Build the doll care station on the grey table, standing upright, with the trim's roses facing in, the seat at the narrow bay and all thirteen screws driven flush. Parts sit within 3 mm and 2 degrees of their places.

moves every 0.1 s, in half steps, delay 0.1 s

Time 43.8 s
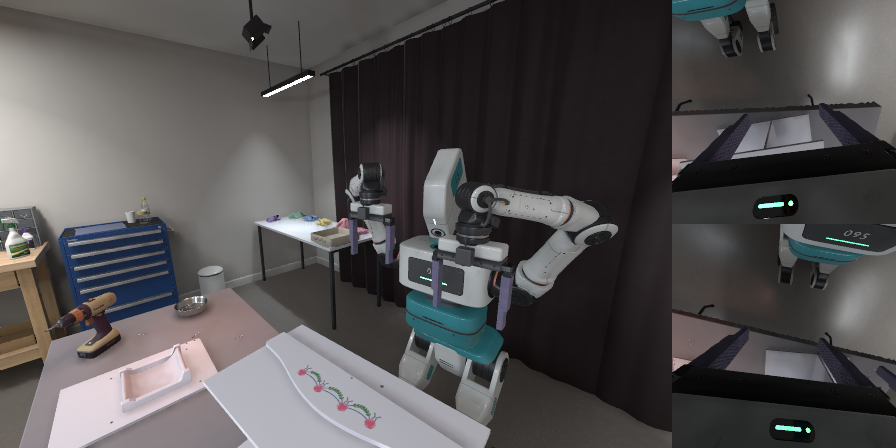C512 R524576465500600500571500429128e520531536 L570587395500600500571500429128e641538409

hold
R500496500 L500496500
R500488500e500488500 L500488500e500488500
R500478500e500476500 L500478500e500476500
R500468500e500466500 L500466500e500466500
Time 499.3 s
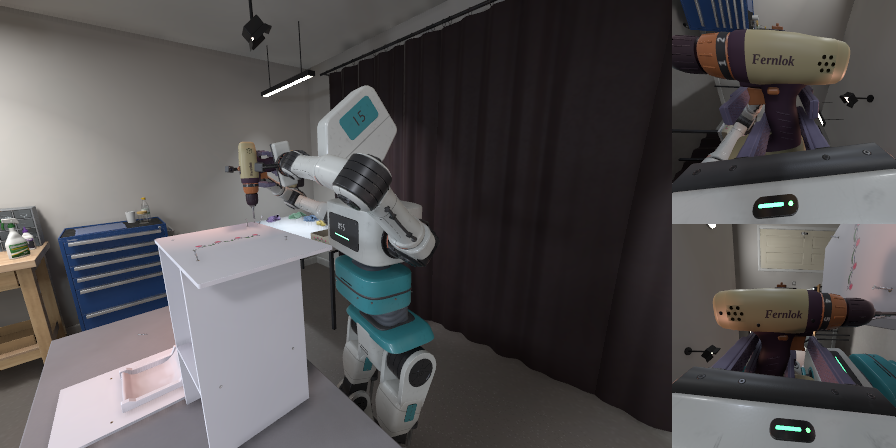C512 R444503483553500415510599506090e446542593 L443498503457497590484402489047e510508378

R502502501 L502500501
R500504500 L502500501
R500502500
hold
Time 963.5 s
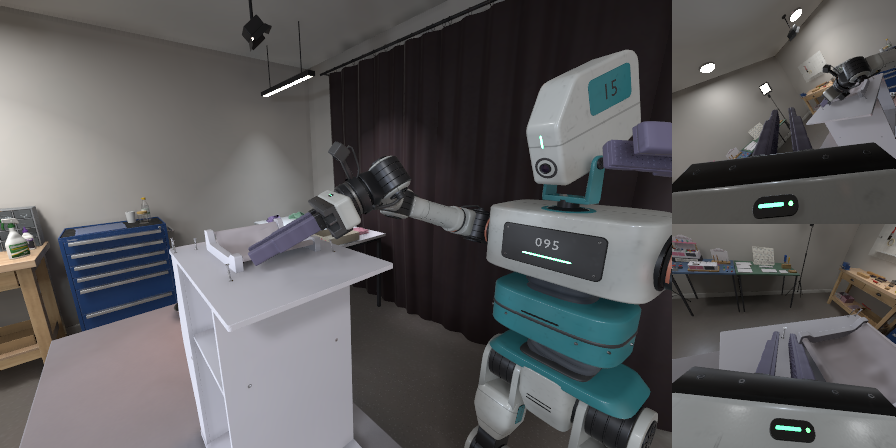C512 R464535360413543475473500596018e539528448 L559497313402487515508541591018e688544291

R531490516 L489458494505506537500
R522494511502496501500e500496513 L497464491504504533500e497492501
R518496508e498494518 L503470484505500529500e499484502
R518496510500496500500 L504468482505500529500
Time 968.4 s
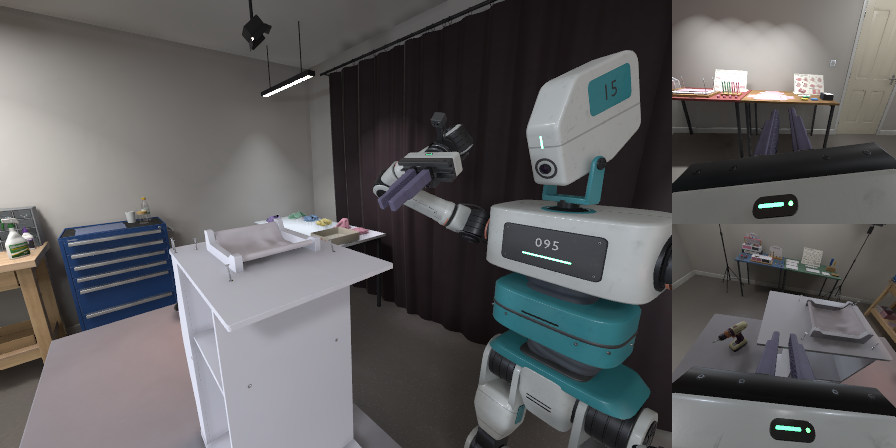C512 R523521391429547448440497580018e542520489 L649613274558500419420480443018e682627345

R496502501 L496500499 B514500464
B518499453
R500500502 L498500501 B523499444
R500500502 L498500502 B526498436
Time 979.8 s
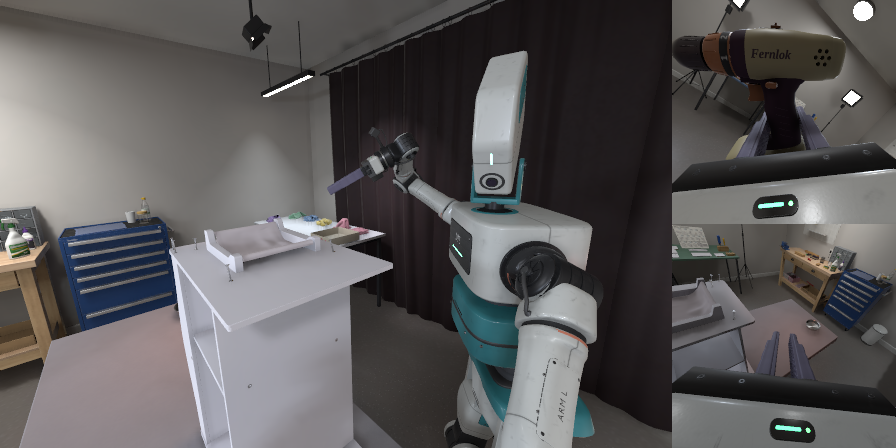C512 R492521473412548505504497600018e569520536 L420590248413492451471428563047e549593307

L493390527518556504500
L518388532522556499500e532410438
L543392536525556494500e539414448
L562394546523554491500e541416454
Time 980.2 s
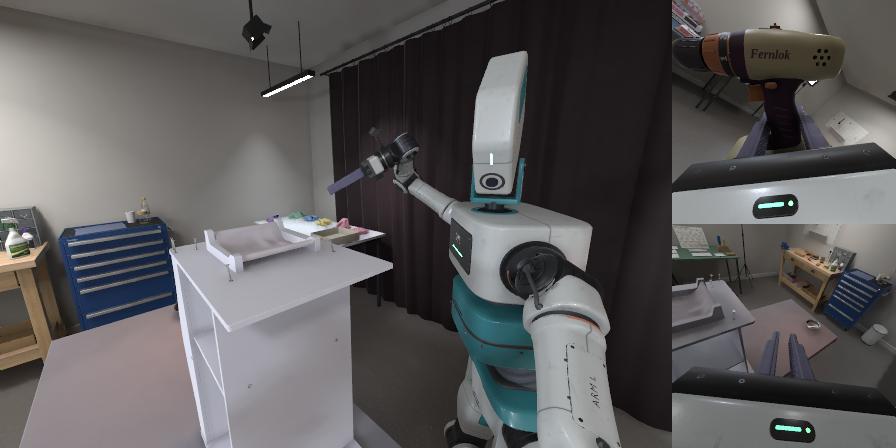C512 R492521473412547505504497600018e569520536 L419571253401495485496418558047e553579296

L572386557519550492500e539424465
L571384572515546494500e531438475
L566384586513544498500e525454487
L563388595513542498500
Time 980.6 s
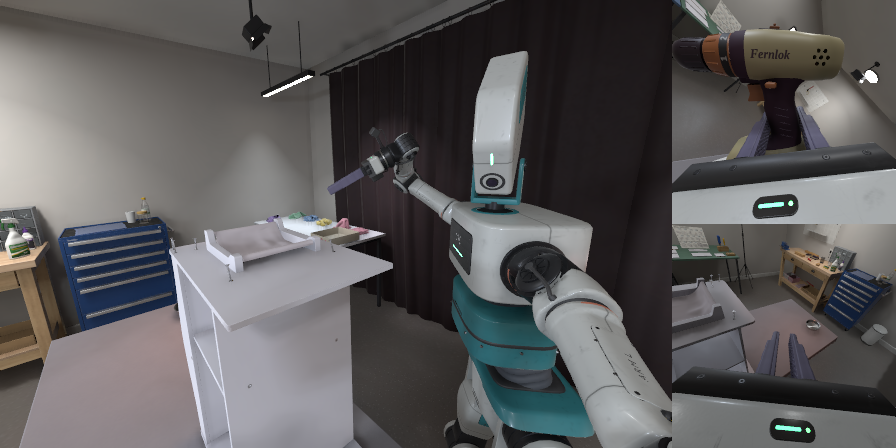C512 R492521473412547505504497600018e569520536 L433550265403502523508410542047e562563288

L562388598513542498500
L565392601510544497500
L565396606512544496500
L564398611514544495500
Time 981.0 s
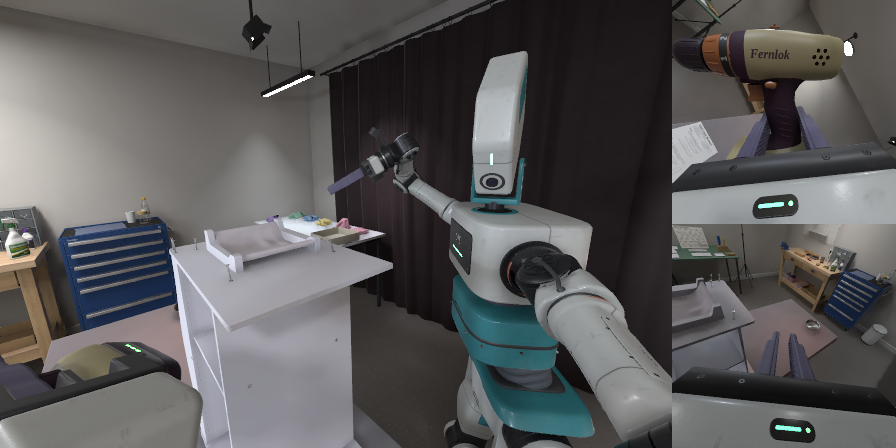C512 R492521473412547505504497600018e569520536 L448527289417504556515405528047e560556289

L567402615514544495500
L566406617511544495500
L567410619511546492500
L568414623511546492500
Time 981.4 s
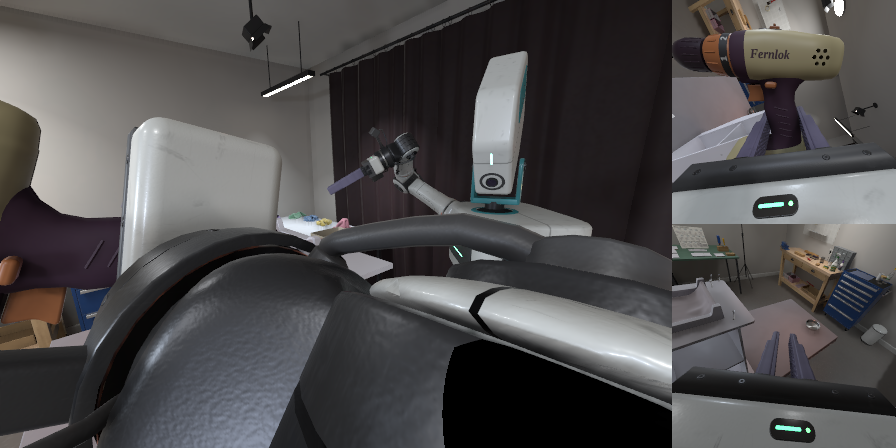C512 R492521473412547505504497600018e569520536 L460511309436504577514402516047e553553291

L566420625510544490500
L566422625509542489500
L568426623509540489500
L568432623506538488500
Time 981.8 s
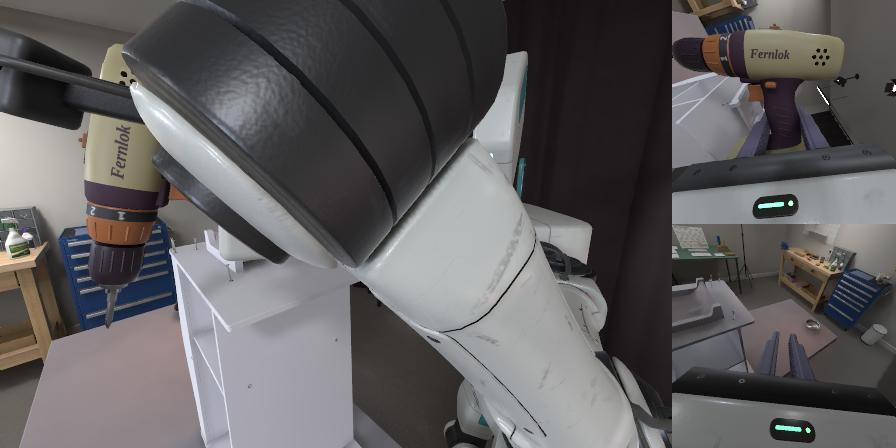C512 R492521473412547505504497600018e569520536 L473496335465503593506400506047e543547298

L565436623505536487500
L563440622504534488500
L560446619502530486500
L556450610502528486500
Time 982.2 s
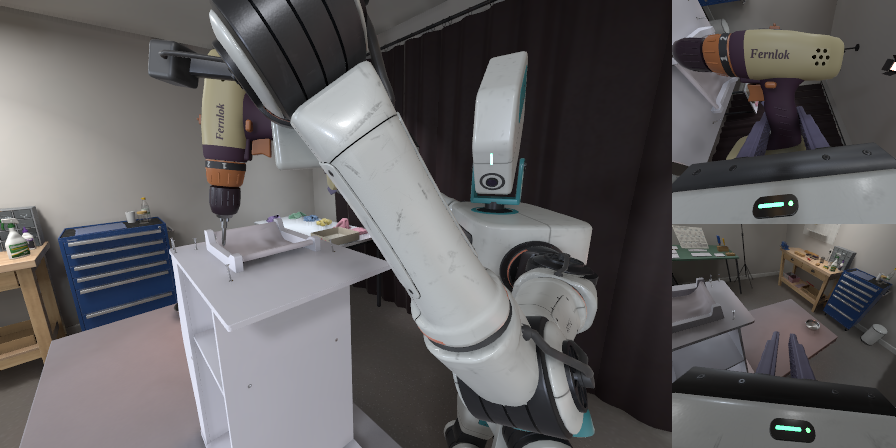C512 R492521473412547505504497600018e569520536 L487484362491503600495400502047e535543305

L550456597502524489500
L540462584503518490500
L533468574503514490500
L526474560501512492500
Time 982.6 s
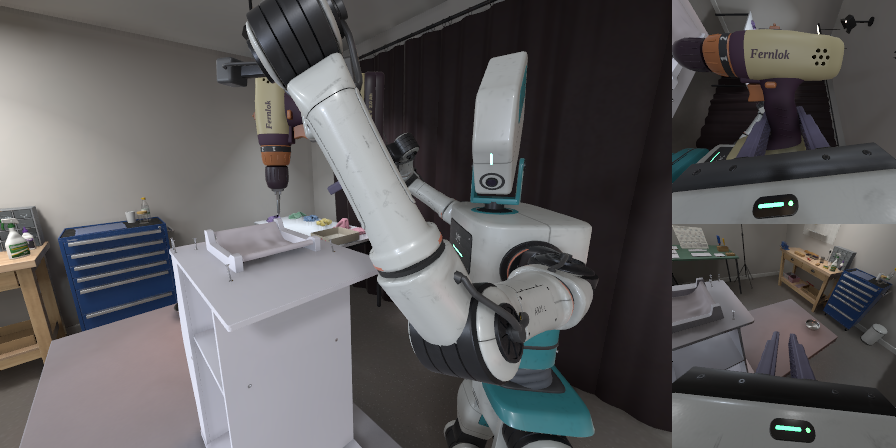C512 R492521473412547505504497600018e569520536 L498476383510502600484401504047e528540314

L521478547501510494500
L514482530
hold
L503494500501500502500
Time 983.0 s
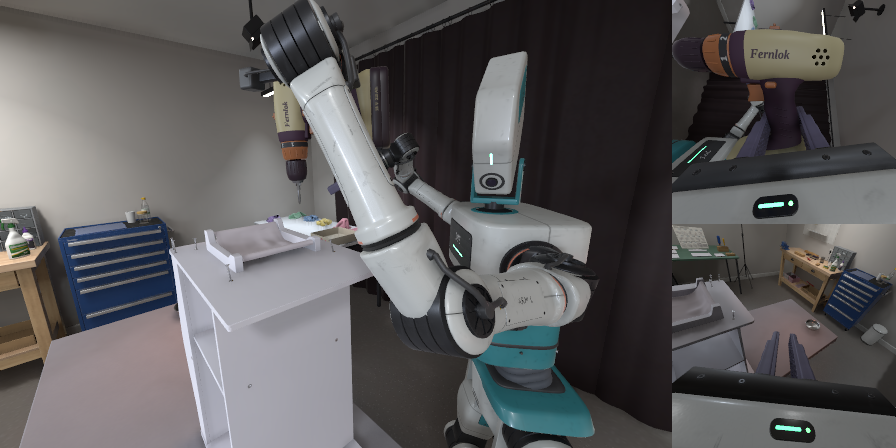C512 R492521473412547505504497600018e569520536 L503472394517502599479402505047e525538319

hold
hold
hold
L503492500502500503500
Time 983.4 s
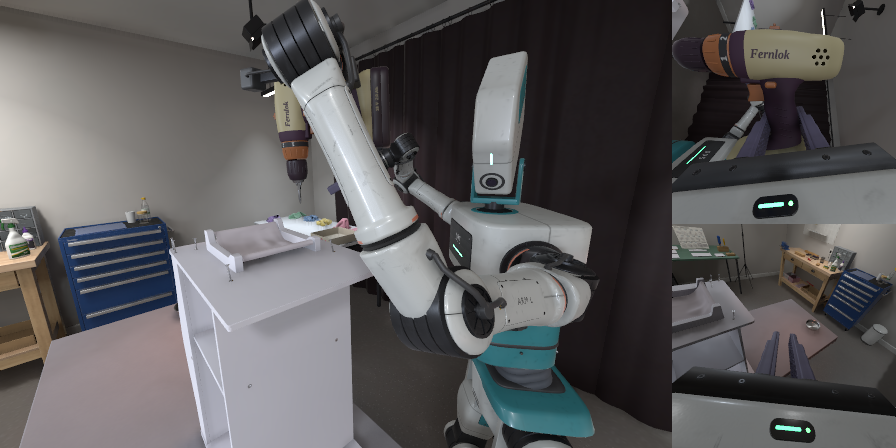C512 R492521473412547505504497600018e569520536 L503473394517502599479402505047e525538319

hold
hold
L503494500
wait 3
L506492501
hold
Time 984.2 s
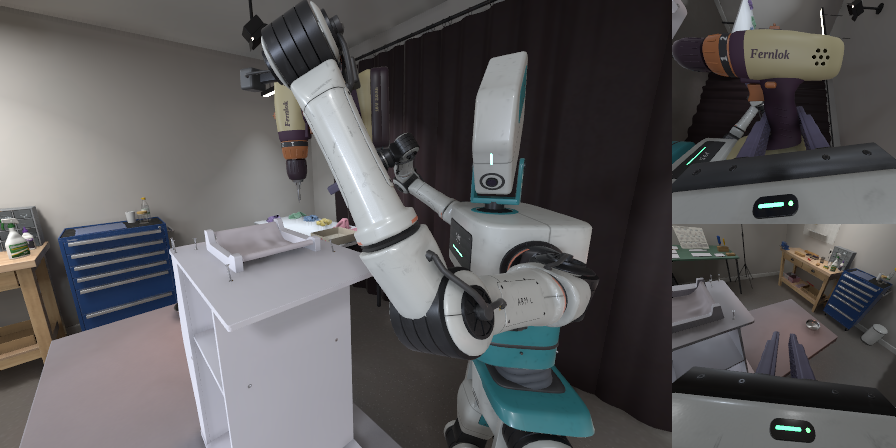C512 R492521473412547505504497600018e569520536 L503472394517501599480402505047e525538319

hold
hold
R501490504485494493500 L493480522
R501482509471488486500 L486466546
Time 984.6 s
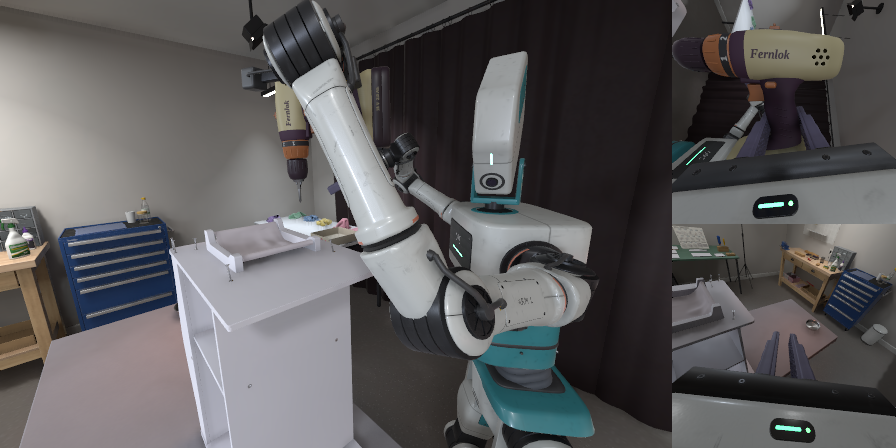C512 R492521473412548504504498600018e569520536 L503472394517501599480402505047e525538319

R501476519459482480500 L483454573
R499472520451478476500 L484446585502500503500
R500466517447478477500 L498450590504500502500
R502464516447478477500 L511458595
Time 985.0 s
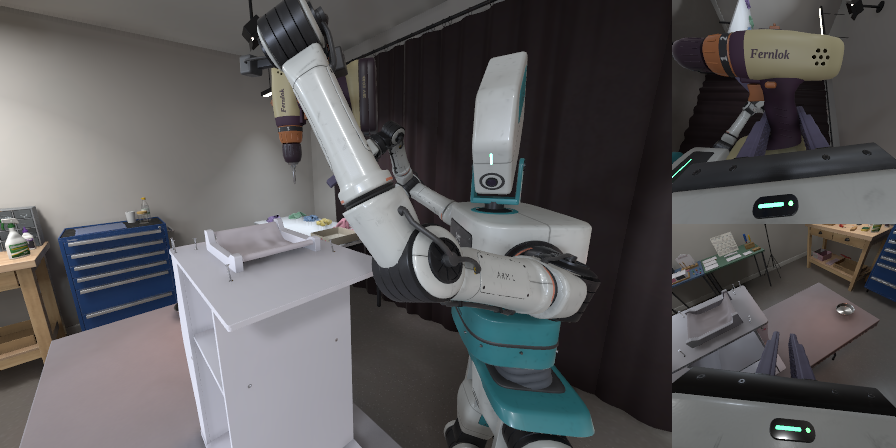C512 R492515477425558470491536593018e573527542 L499462413518501598481402504047e521527333

R503462515448478475500 L515472600
R503462518448478475500 L513480604
R503460518448476475500 L504490605
R503458518448478475500 L503488604
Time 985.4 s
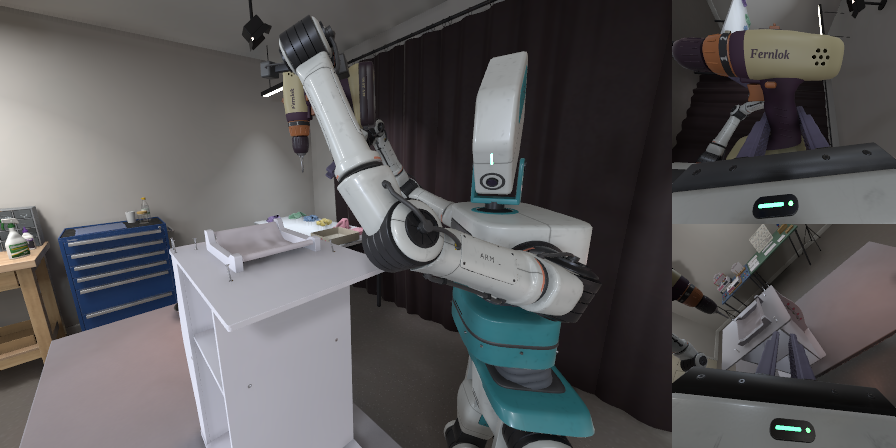C512 R492507480441554440488567573018e571531543 L501459433517500598481402504047e520524341

R503458518448478475500 L500488603
R504456519448478475500 L501488602
R503454522448478475500 L497488600
R502454520449478477500 L497488593
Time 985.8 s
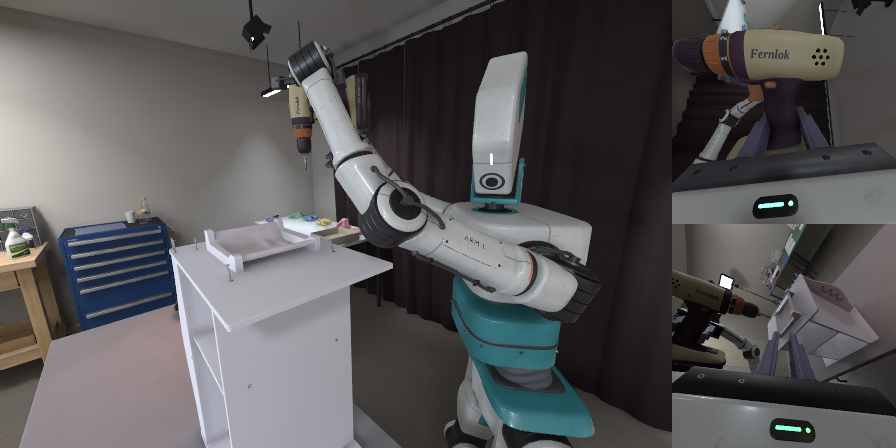C512 R492498484463534414493592539018e566533540 L500458456518501598480402504047e519519356

R502456520455480478500 L495488580
R501460519459484480500 L498488566
R502468513467488484500 L499490550
R503478510477490489500 L501490536
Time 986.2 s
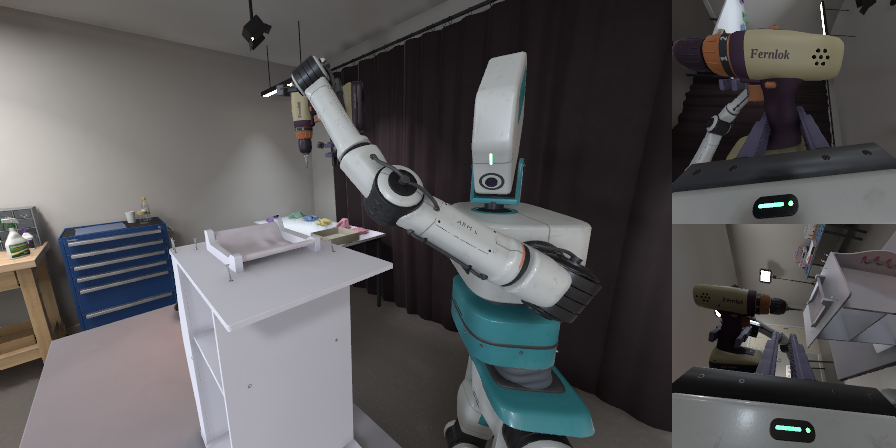C512 R492489489479507402506600506018e559534535 L499457473518501598480402504047e523514371

R503486505488494494500 L500490517
hold
hold
hold
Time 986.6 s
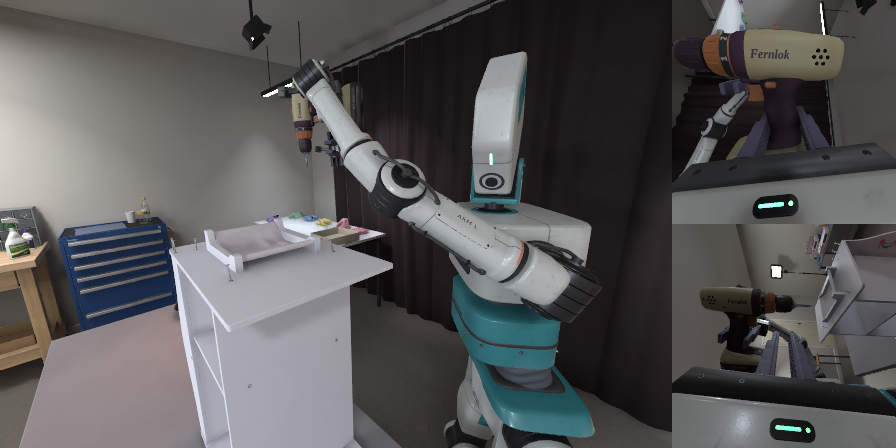C512 R492487490483500401510599498018e557534534 L499457477517500599480402504047e525512376

hold
L504496499
R504498499
R505498497 L503494498
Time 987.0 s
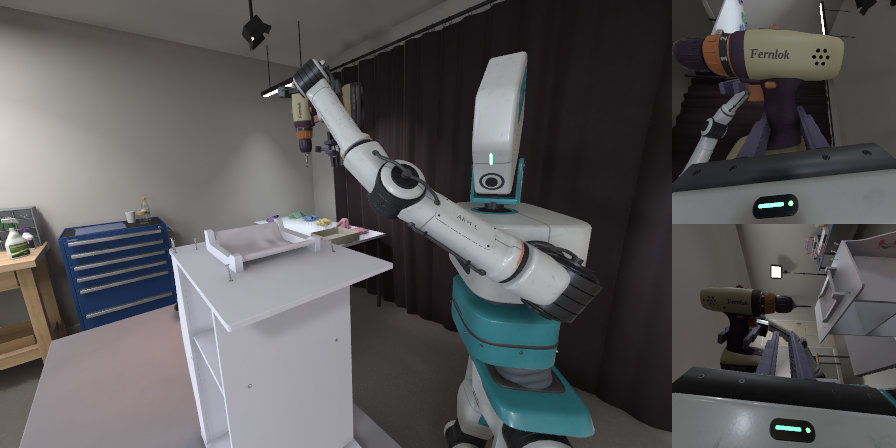C512 R492487490483500401510599498018e558534534 L499457477517500599480402504047e525512376

R505498497
hold
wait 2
B499500498
B498500490
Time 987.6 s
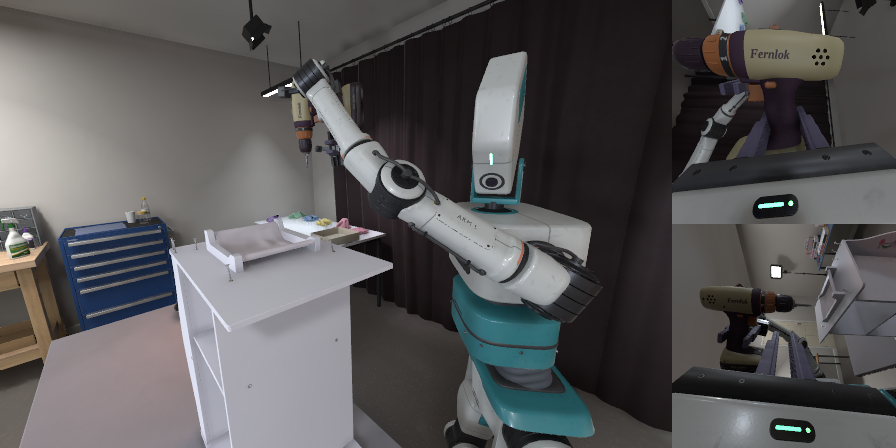C512 R493487490483500401510599498018e558535534 L499457477517500599480402504047e525512376

B496500479
R507498502 L507494502501500502500 B493500468
B491500459
R507498502 B489501450
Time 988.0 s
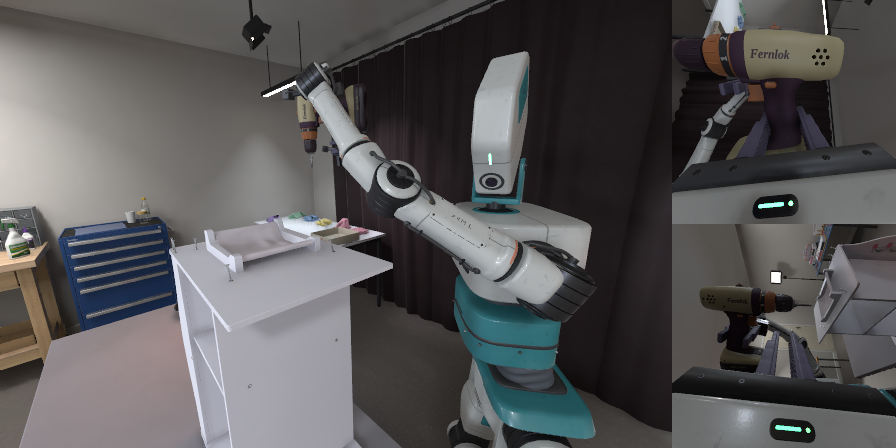C512 R501487498476500403510599498018e572535538 L505457485524500597481402505047e524512384

B487501441
L506494497 B486501434
B485501429
R506498500 B484501426
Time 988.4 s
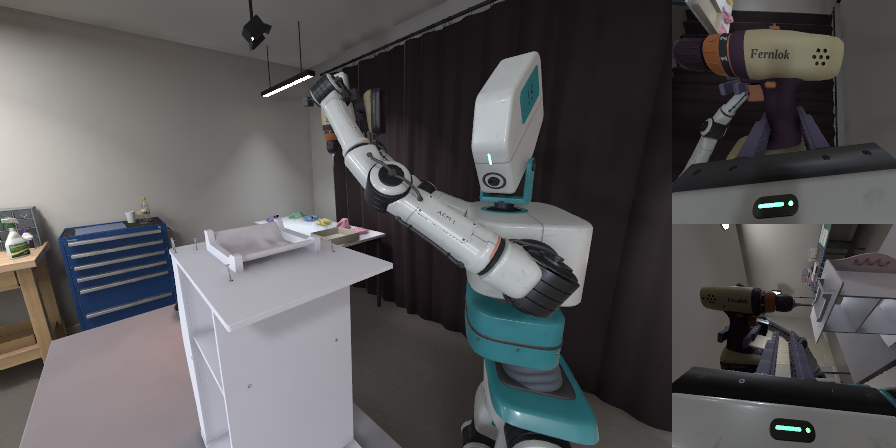C512 R520487514461500408509599496018e593535541 L522457500540500592482402508047e525512395

R504498498 B484501423
L503492495 B483501422
B483501423
B484501425
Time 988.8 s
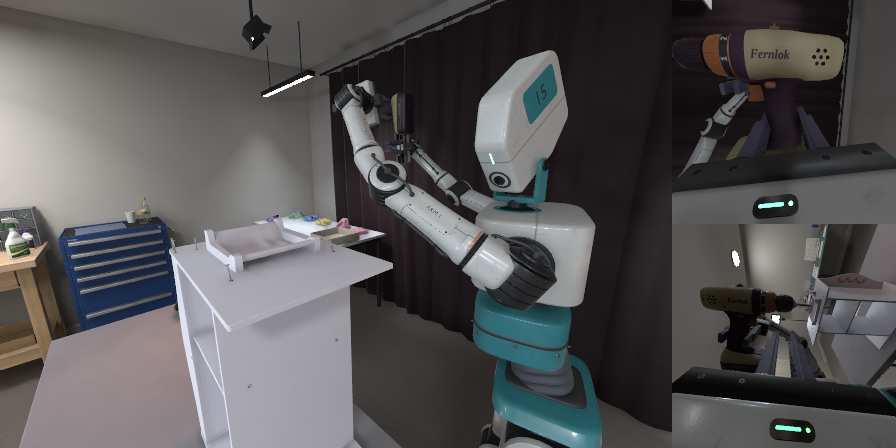C512 R552487531440500420508599494018e630535540 L551457516560500580484402512047e529512414

B485501429
B486501434
B488501440
R499498496 B489501448
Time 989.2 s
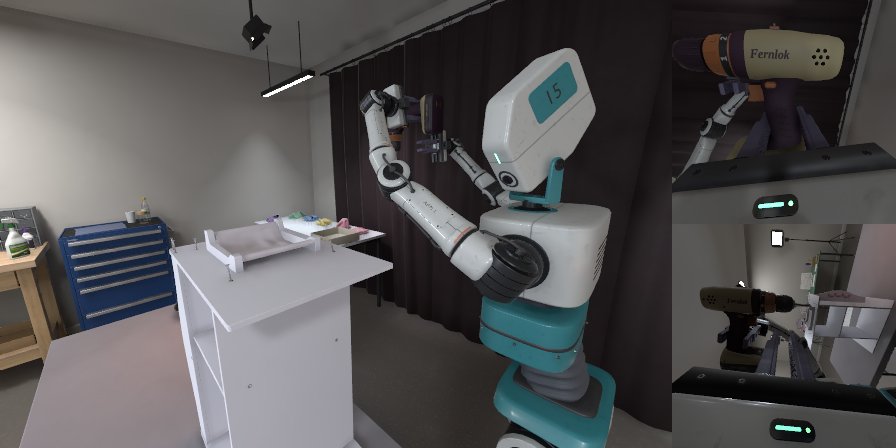C512 R588487540423500437506599492018e669535529 L584457526577500563487402515047e539512434

B491500457
L497494495 B493500467
B495500477
R496500498 B497500488
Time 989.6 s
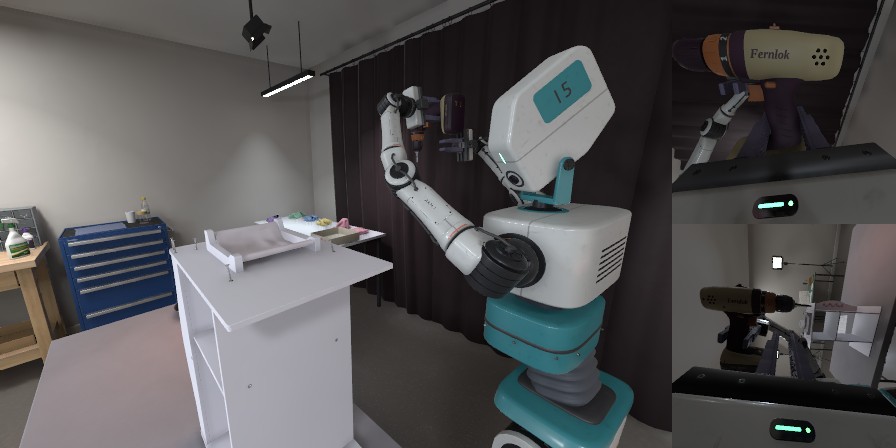C512 R606487541416500446505600492018e682535523 L600457527584500554489402517047e543512440

R494498495 L494494495 B501500497
B508500502
B517500503
B526500503
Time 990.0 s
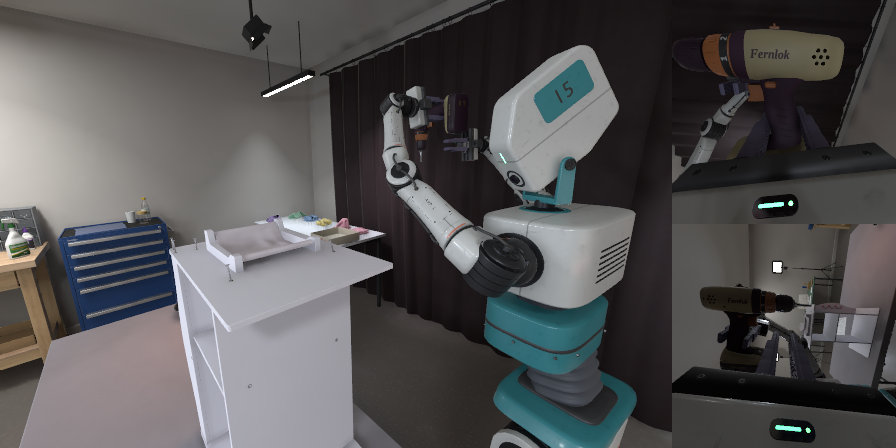C512 R607486542415500447505600492018e682535524 L601457529585500553489402517047e542512443

R500502504 B533500503
B540500504
B547500505
B554501506
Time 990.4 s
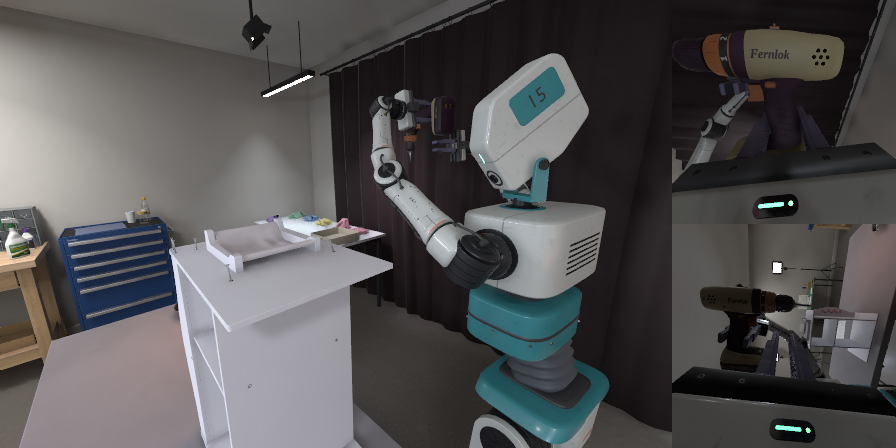C512 R597487555416500446505600492018e671535539 L591457542584500554489402517047e533512457

B559501507
B563500507
B566500507
B568501508
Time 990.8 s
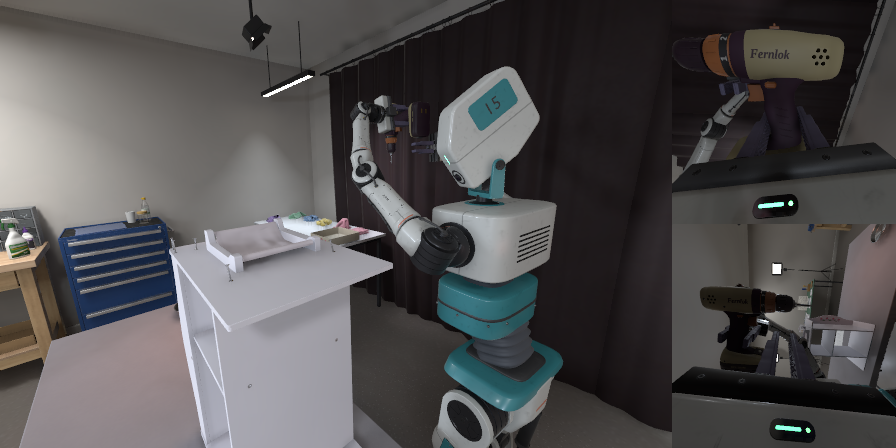C512 R579487577417500444506599492018e653535563 L574457564583500556489402517047e517512478

B569501508
B569500508
B568500508
B565501508
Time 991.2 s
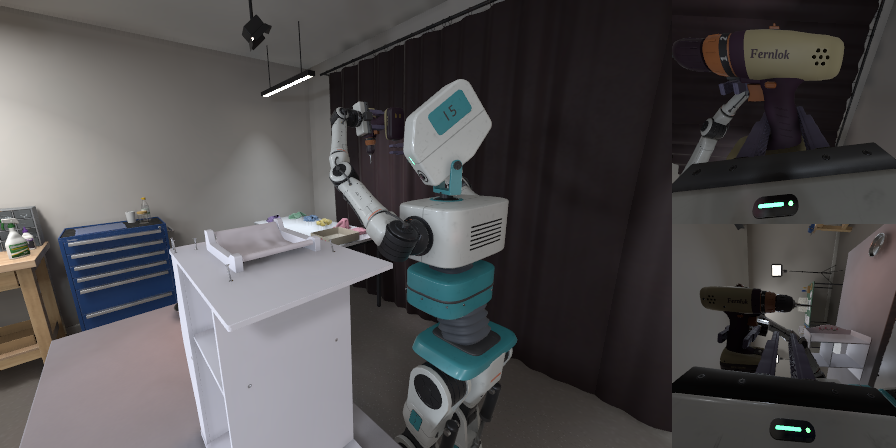C512 R561487599418500443506599492018e638535583 L556457585582500557488402516047e503512495

B562501507
B558500506
B553500506
B547500505
